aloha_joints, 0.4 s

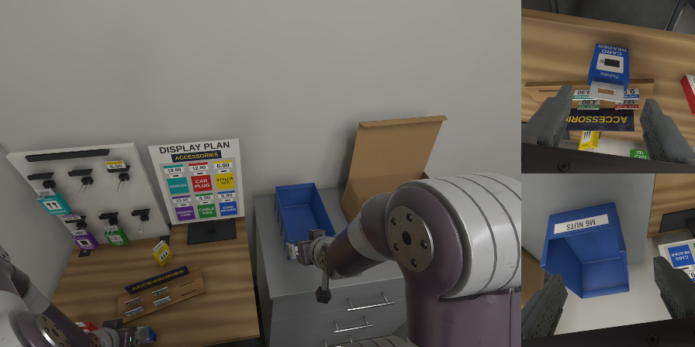R joints 0 -15 41 137 0 -20 0, 370 -188 1049, 61 0 -79, 0 100 0, 94. L joints 43 23 51 124 -28 -38 -20, 278 304 878, 41 -2 -91, 4 100 0, 74. Torso joints 771. Base. Camera 23 -11 1652, 73 -10 -68, -14 -99 0
[0.751, 0.394, 0.899, 2.156, -0.490, -0.667, -0.353, 0.79, -0.002, -0.257, 0.709, 2.388, 0.000, -0.351, 0.001, 1.00, 0.771, 0.000, 0.000, 0.000]

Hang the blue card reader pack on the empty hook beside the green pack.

[0.689, 0.518, 0.940, 2.020, -0.418, -0.697, -0.339, 0.79, -0.002, -0.257, 0.709, 2.388, -0.001, -0.351, 0.001, 1.00, 0.771, 0.000, 0.000, 0.000]
